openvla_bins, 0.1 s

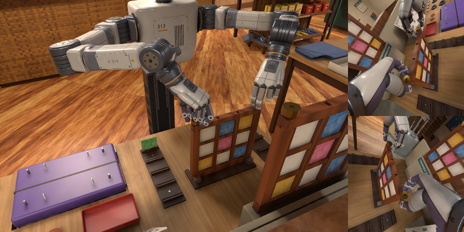R 63 11 718, 2 80 60, 94 19 -28, 29, tips 15 25 124, 23 69 125, 7 69 125, -10 40 66, -22 39 59. L 275 -47 786, 4 80 60, 50 -54 68, 30, tips 15 -24 124, 23 -68 125, 6 -69 126, -10 -40 65, -22 -40 57. Base. Camera 719, -3 -80 -60

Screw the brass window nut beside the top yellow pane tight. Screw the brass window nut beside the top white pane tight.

128 129 127 126 101 109 54 128 128 128 128 128 128 128 128 128 128 128 128 128 128 128 128 128 128 126 99 107 79 128 128 128 128 128 128 128 128 128 128 128 128 128 128 128 128 128 128
